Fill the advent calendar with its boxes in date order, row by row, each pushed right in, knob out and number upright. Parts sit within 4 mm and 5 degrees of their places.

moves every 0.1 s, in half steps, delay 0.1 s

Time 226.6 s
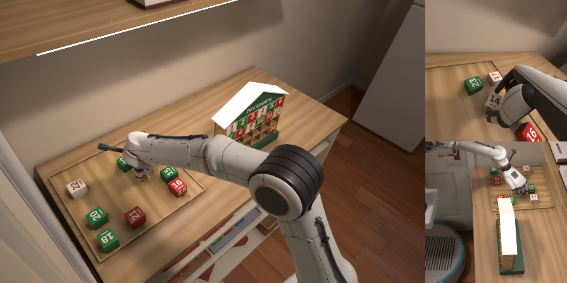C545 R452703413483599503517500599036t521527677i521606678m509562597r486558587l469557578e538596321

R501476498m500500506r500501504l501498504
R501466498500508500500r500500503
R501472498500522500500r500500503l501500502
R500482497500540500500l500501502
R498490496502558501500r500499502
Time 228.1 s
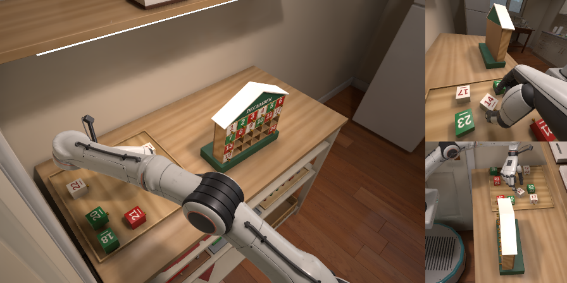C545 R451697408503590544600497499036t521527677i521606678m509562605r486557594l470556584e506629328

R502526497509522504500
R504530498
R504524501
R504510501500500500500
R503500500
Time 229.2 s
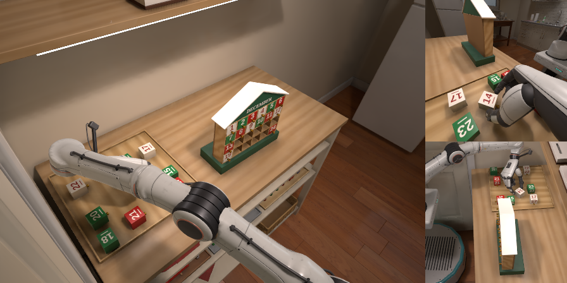C545 R451704408508587549599500484028t521532677i522602678m509562605r486557594l470556584e504635330

Rt500504500i500495500
Rt500504500i500495500
Rt500500499i500499500
Rt501508498i501492498m500500499r500500499l500500499
Rt501518496i502482496m500500495r500500496l501500496
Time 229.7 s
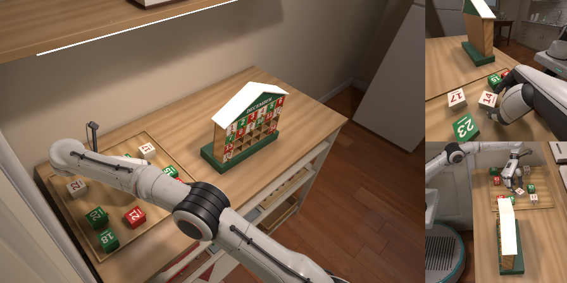C545 R451704408508587549599500484024t521534676i522598678m509562605r486557594l470556584e504635329

Rt502526494i503475493r500500496
R503490500m500500495r500500496l501501496
R503472500t502526493i503475492m500500496r500500496l501501496
R506454499500498500500m500500496r500500496
R510444497497496500500m500500496r500501496l500501497
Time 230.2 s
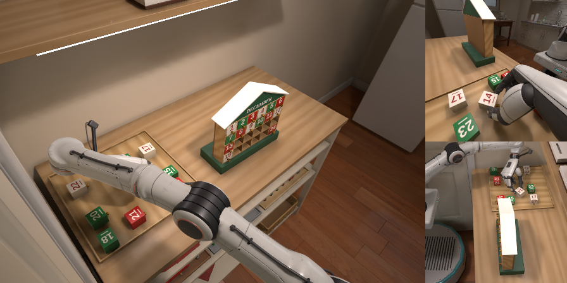C545 R451700408508587549599500485020t521537676i521596678m509562597r486557587l470557578e504633329

R526444499494492501500i504475493m500500496r500501496l500501497
R551450498488488499500m500500496r499501496l500501497
R577460498485486496500m500500496r499501497l500501497
R595468493484488495500
R610472490482488497500m500502498r500502498l500501498
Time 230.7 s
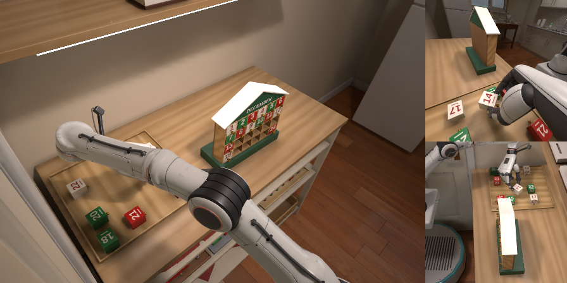C545 R463688407504591542600498495020t521537676i521596678m509562591r486558581l469558573e518612326

R618476489482486497500
R625480486484486498500
R631482485486484499500r499502499
R636484485490482500500
R640486487492482501500
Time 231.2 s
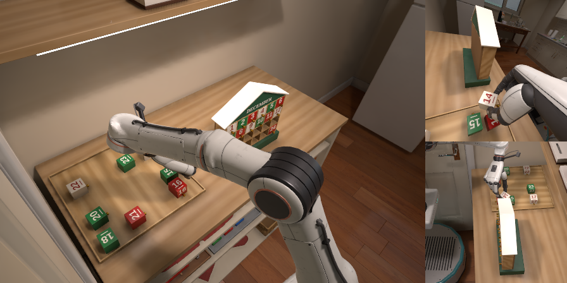C545 R495683402498596529599499511021t521537676i521596678m509564589r486560579l469559572e547590315

R638488493494480501500
R636488505500478503500
R632490521508474503500
R622492544514468505500
R600496560519466504500
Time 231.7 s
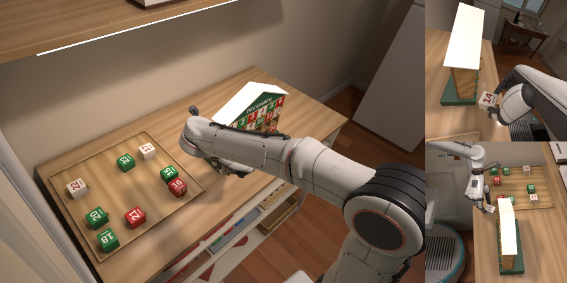C545 R531681404487595528594503534021t521537676i521596678m509564589r485561579l469559572e574582295

R577498568524468505500
R554498565522468507500
R532498557521470506500
R518496543518476506500
R504498525514486505500
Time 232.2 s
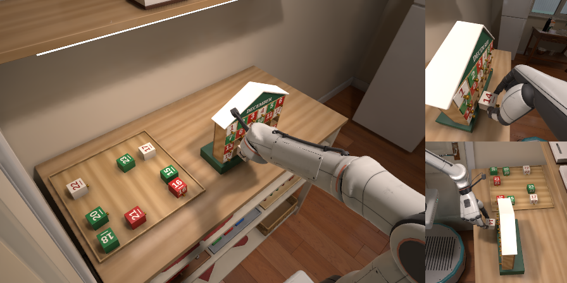C545 R546681420470588536579502562021t521537676i522596678m509564589r485561579l469559572e578582286

R499496514509492502500
hold
hold
hold
R500498500502500501500
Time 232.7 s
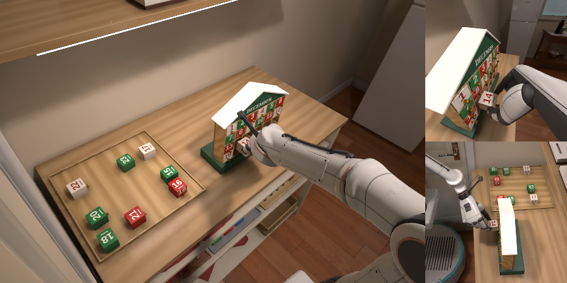C545 R546681423466586538575500566021t521537676i522596678m509564589r485561579l469559572e578582286

hold
hold
R498500499498502499500
R496500499500504497500
R493500502
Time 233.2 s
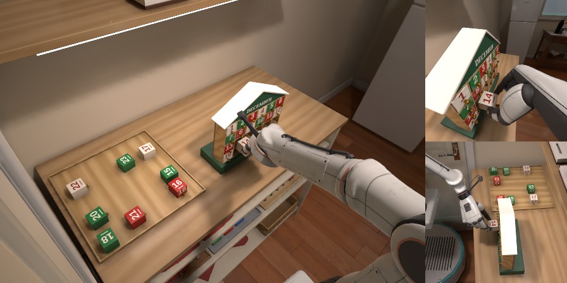C545 R545681423467586539576500565021t521537676i522596678m509564589r485561579l469559572e578582286

R494500505
R494500508
R493500510
R491502508500504500500
R491502508500506500500
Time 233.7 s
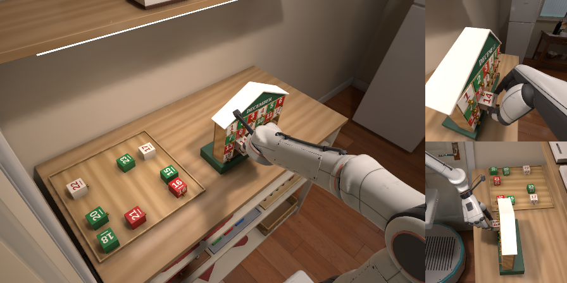C545 R544681425468586539576499564021t520537676i521596678m509564589r485561579l469559572e577582289

hold
hold
hold
R490504510500502500500t505527493i504473492
R484506518
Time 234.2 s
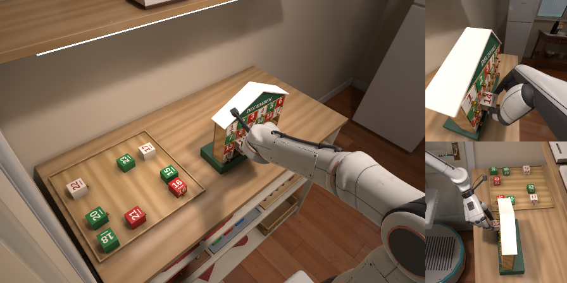C545 R543681425469586540578499563021t519537676i521596678m509564589r485561579l469559572e576582291

R480506523500502500500
R482506521
R486504515
hold
Rt507527493
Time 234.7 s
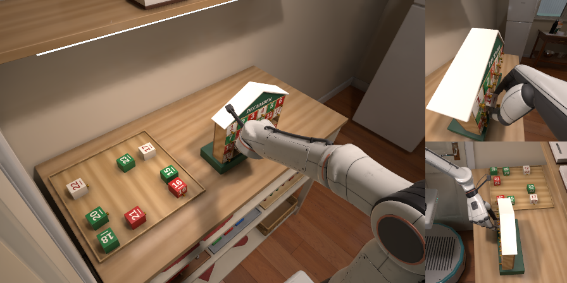C545 R540681429469586540579500561021t519537676i521596678m509564589r485561579l469559572e575582295

hold
Rt505521495i504479494
R499502502t501507499i501493499
R500500500t499500500i500501500
R503500500t499499500
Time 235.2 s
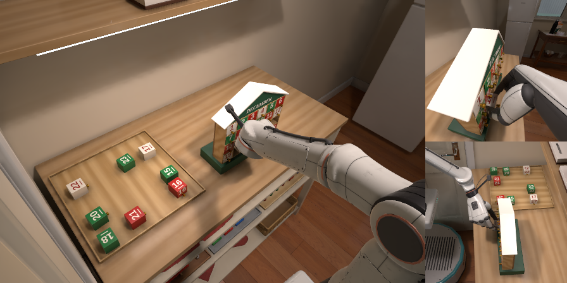C545 R540681429469586540579499562022t520536676i521597678m509564589r485561579l469559572e575582295

R506500495t500498500i500501500
R515500486499504504500t500498500i500502500
R522500477496506509500t500495500i500506500m500499502r500499502l500499502
R527498470494508511500t501488500i500511500m500499508
R528494469492512514500t502485500i500514500m500499508r500497508l500499506
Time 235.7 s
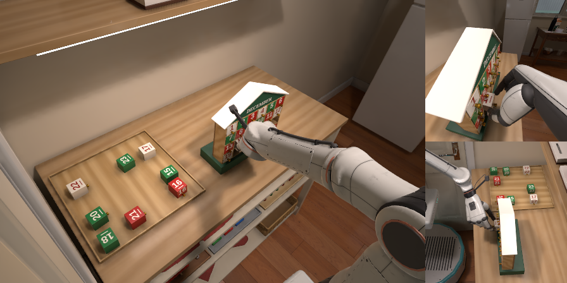C545 R543681425467585540581504559030t519531676i521602678m509564591r486560581l469559573e577582290

R516480472486518522500t502483500i501516500m499500509r500498506l502496506
R501468478482524531500t501484500i500516500m499499507l501498507
R490454480476532542500t500483500i500517500m500499506r500500503l501499506
R485444476471536548500t500488500i500512500m500499504r500500503
R482440474469538552500r500500503
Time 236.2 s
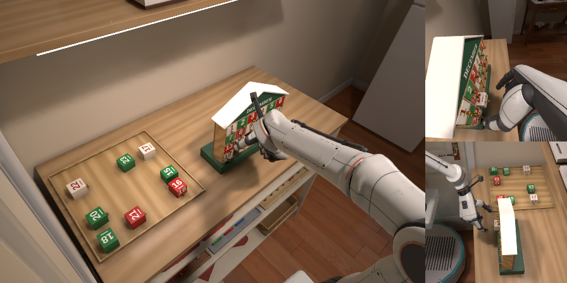C545 R544673418452579537586536536069t521504677i521629678m509562604r486558589l469555583e579582283

R482440474470538553500r500500503l501500501
R482444477473534550500r500500503
R484454481476528542500
R485472494482520531500r500499502
R484488508488512519500
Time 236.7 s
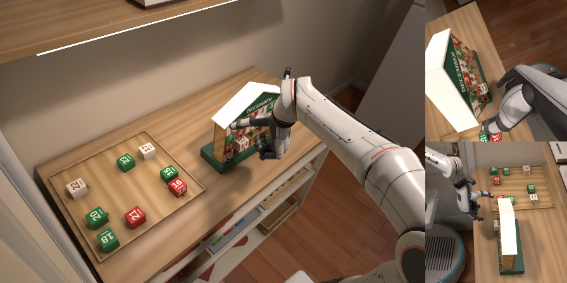C545 R538658412433563540568574497075t521500677i521632678m509562605r486558593l470555584e578582282

R480506527494504511500
R476520539
R478522539500500500500
R485514526
R494504515
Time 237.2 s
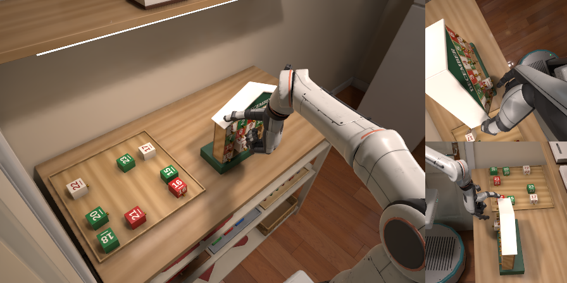C545 R533661420431560540563577492075t521500677i521632678m509562605r486557594l470555584e576582293

R499502504
hold
hold
hold
hold
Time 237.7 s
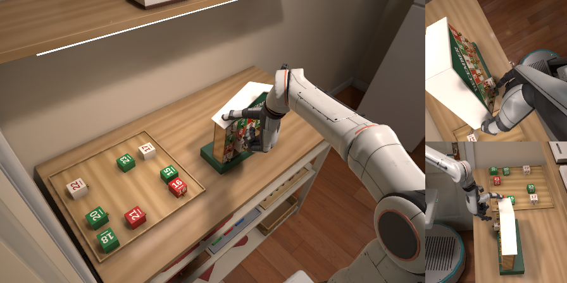C545 R532661422431560541563577492075t521500677i521632678m509562605r486557594l470555584e576582293

hold
R498500499
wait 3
R504512508502500501500
R508526516504502501500
R509534514506500499500
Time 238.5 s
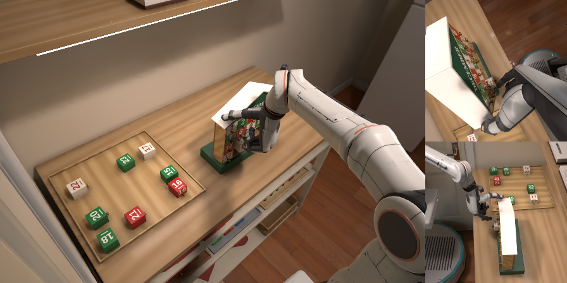C545 R532663423431559541563578493075t521500677i521632678m509562605r486557594l470555584e575582295

R508530509507498500500
R502524507511492506500t503508502
R496520509516488509500t503512502
R493514512514490511500t502515502
R491508516514490511500t501518502
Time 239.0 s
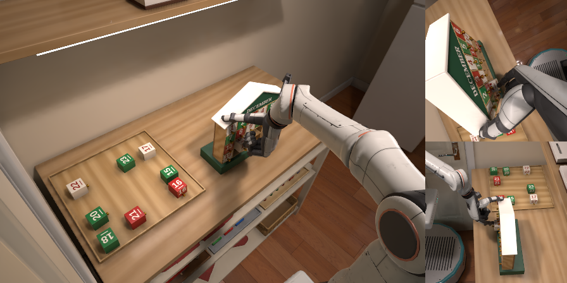C545 R533667425425550543557582506088t522489675i519636677m509562605r486557594l470555584e576582293

R492510517516488512500t500519502i503495501
R492512517516488512500t501519502i504493502
R495512514513492510500t500520502i504492502
R497510510510496507500t500521502i505491502
Rt500522502
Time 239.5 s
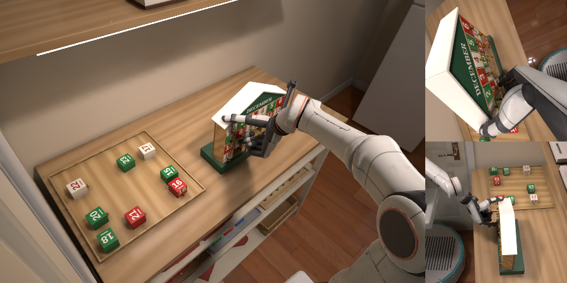C545 R531667427417538541549585519084t522493676i519637677m509562605r486557594l470555584e576582293

R498506506502498501500t500524502i506491502
R499502502495502496500t500525502i506490502
R502492494489508492500t500527502i506489502
R501472478489508492500t501528501i504491501
R501458468491506496500i501494501
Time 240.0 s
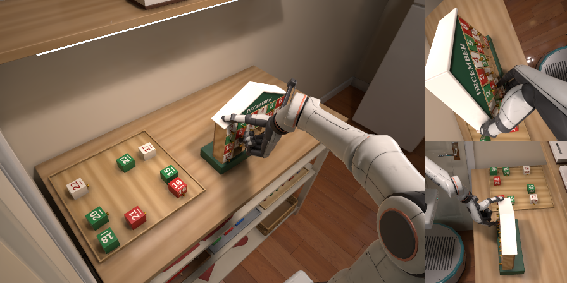C545 R531666426420543542552585512076t521499676i524631679m509562605r486557594l470555584e576582291

R504464475t501520500i500496500
Rt500507500i497504499
Rt500499501i497507499
Rt500494501
Rt500491501i499503500
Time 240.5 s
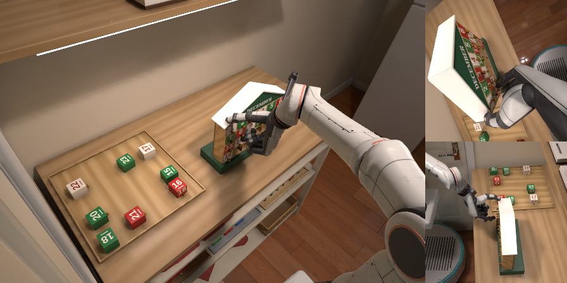C545 R531660422422545543553584508056t522518677i522631678m509562605r486557594l470555584e577582287

Rt499486500
Rt499487499
R502498497t500497499i500498500
R508492486t500507499i499492500
R513486472501498498500t500509500i499489500
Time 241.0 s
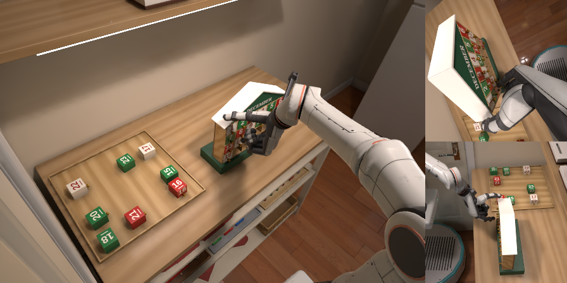C545 R532660422422545543553584509070t521505677i522631678m509562605r486557594l470555584e577582286

R512488464501494488500t500510500i500489500
R503496462504486475500t500510500i500489500
R474516458506474459500t500508500i500489500
R442534454507464448500t500509500i500489500
R414546458507464448500t500500499i500498500
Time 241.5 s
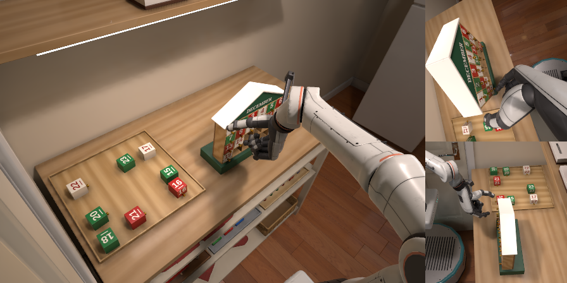C545 R530662411428561533569570520045t521520677i521612678m509562605r486557594l470555584e580583280

R400554463506468452500i500498500
R391560466505472456500t500502500i500497500
R386562469509476462500i500496500
R379562482515476464500t500505500
R380560497521474468500t500508499i501491499m500500499r500501499
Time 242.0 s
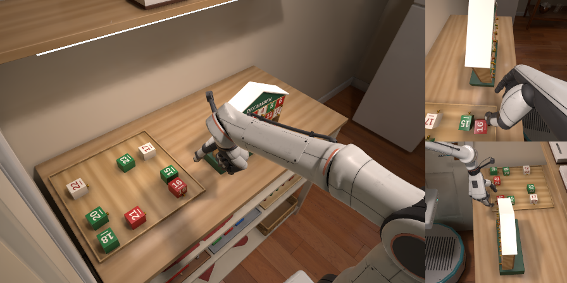C545 R503678401454586522583533545039t521524677i521607678m509562605r486557594l470555584e571582297

R388558509523474472500t500501500i500499500m500500501r500501500
R405556514524476475500t500500501m500500501
R436544512519482482500t500499500
R467530508514490488500
R491514506506494495500
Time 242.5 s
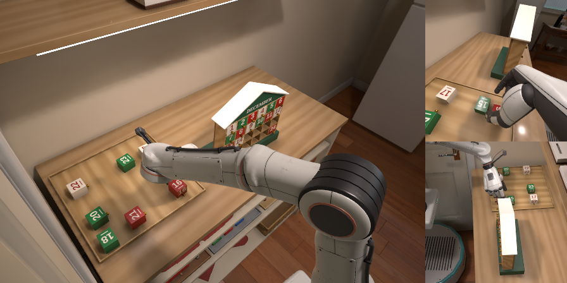C545 R479693404472591531577502564035t521527677i521606678m509561606r486557594l470555584e550587309

R502504501
hold
R504498501
hold
hold
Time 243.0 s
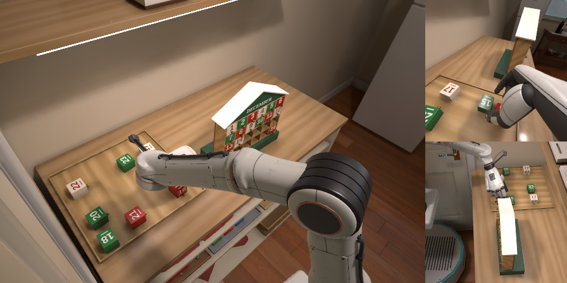C545 R478695405472591532576500565035t521527676i521606678m509561606r486558594l470555584e550587309

hold
R504498501
hold
hold
hold
R494504511
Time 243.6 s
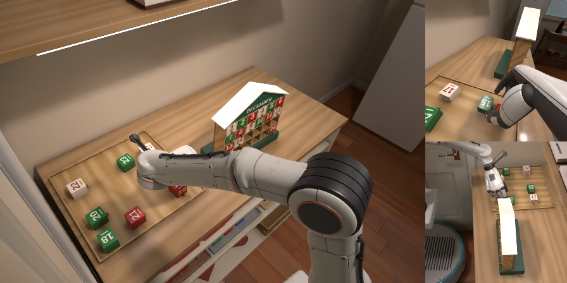C545 R479695405472591531576501565035t521527676i521606678m509561606r486558594l470555584e550587309

R485512524503498500500
R484524525
R487532518500498500500
R494532508
R500526503
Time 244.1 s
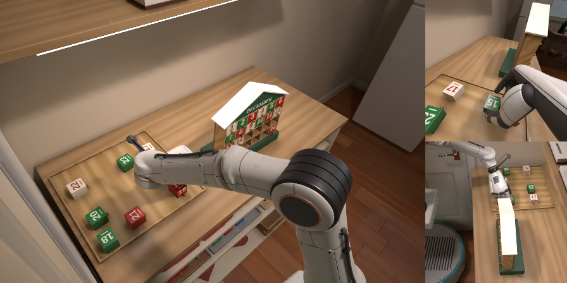C545 R475701410472591531575500566035t521527676i521606678m509561606r486558594l470555584e544591314

R503514500
hold
R503498500
hold
Rt500503501i500496500
Rt500505501i500494500
Rt500505500i500494499
